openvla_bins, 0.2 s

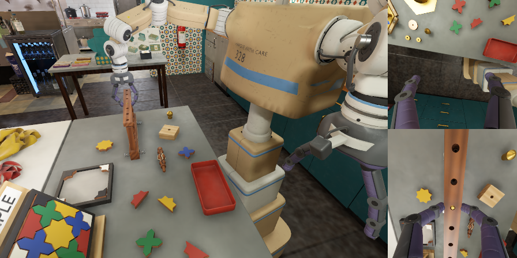R -301 -117 903, -1 83 56, 96 -15 24, 27, tips 0 -22 145, 0 22 146. L 221 107 340, 0 83 56, -47 -49 73, 126, tips 0 75 146, 0 -74 147. Base. Camera 599, 0 -83 -56

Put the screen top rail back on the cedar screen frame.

128 133 132 128 128 128 26 128 128 128 128 128 128 128 128 128 128 128 128 255 128 128 128 128 128 128 128 128 128
